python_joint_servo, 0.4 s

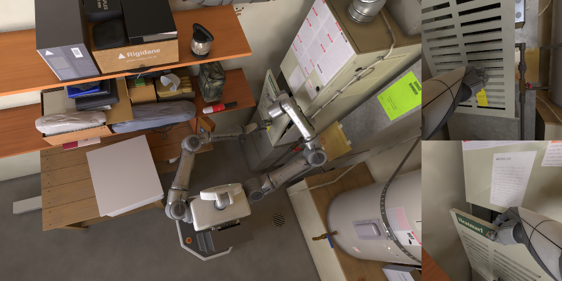R joints 141 96 -103 98 -111 96 -81, 566 -488 1227, 55 -3 -83, 24 -95 19, 1, tips 21 64 130, 23 86 135, 6 76 135, -12 78 131. L joints 104 -1 -88 73 143 -1 -5, 464 -464 888, -37 -61 -70, -42 78 -46, 38, tips 30 -104 101, 28 -152 109, 5 -165 110, -19 -156 106. Torso joints 540. Camera -68 211 2460, 34 -18 -92, -27 -96 9
right.servo_j([2.468, 1.673, -1.790, 1.705, -1.935, 1.674, -1.413])
right.gripper.move(0.001)
right.move_thumb(0.021, 0.064, 0.130)
right.move_index(0.023, 0.086, 0.135)
right.move_middle(0.006, 0.076, 0.135)
right.move_ring(-0.012, 0.078, 0.131)
left.servo_j([1.822, -0.018, -1.529, 1.278, 2.489, -0.020, -0.089])
left.gripper.move(0.038)
left.move_thumb(0.030, -0.104, 0.101)
left.move_index(0.028, -0.152, 0.109)
left.move_middle(0.005, -0.165, 0.110)
left.move_ring(-0.019, -0.156, 0.106)
torso.move(0.540)

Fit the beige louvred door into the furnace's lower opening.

right.servo_j([2.475, 1.672, -1.786, 1.712, -1.948, 1.684, -1.420])
right.gripper.move(0.000)
right.move_thumb(0.022, 0.102, 0.100)
right.move_index(0.024, 0.063, 0.132)
right.move_middle(0.006, 0.057, 0.127)
right.move_ring(-0.012, 0.076, 0.131)
left.servo_j([1.819, -0.021, -1.515, 1.268, 2.474, -0.049, -0.093])
left.gripper.move(0.040)
left.move_index(0.029, -0.155, 0.105)
left.move_middle(0.008, -0.169, 0.105)
left.move_ring(-0.019, -0.156, 0.105)
